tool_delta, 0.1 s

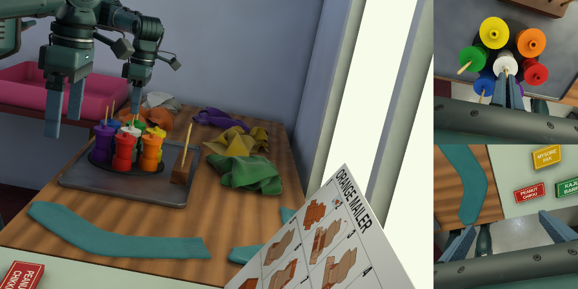R -200 259 908, 0 100 0, -4 0 -100, 110. L -150 363 1492, -1 100 -1, -2 -1 -100, 4. Base. Camera 1292, 5 27 96, 98 -18 0

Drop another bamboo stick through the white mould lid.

L500500500500500500515 B500500500
